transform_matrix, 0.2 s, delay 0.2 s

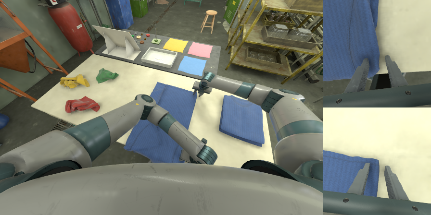R 704 -304 837, 31 -4 -95, -35 -94 -7, 39. L 196 -142 836, 5 13 -99, -35 -93 -14, 42. Base. Head 0 58. Camera 124 -3 1559, 53 0 -85, 0 -100 0
right matrix: 0.884 -0.347 0.313 0.704 -0.352 -0.935 -0.043 -0.304 0.307 -0.072 -0.949 0.837; gripper: 0.039
left matrix: 0.937 -0.346 0.052 0.196 -0.350 -0.928 0.131 -0.142 0.003 -0.141 -0.990 0.836; gripper: 0.042
base: 0.000 0.000 0.000
head: -0.002 1.011

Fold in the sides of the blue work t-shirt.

right matrix: 0.883 -0.347 0.317 0.708 -0.357 -0.934 -0.030 -0.295 0.306 -0.087 -0.948 0.836; gripper: 0.023
left matrix: 0.937 -0.344 0.061 0.200 -0.349 -0.924 0.155 -0.132 0.003 -0.166 -0.986 0.836; gripper: 0.025
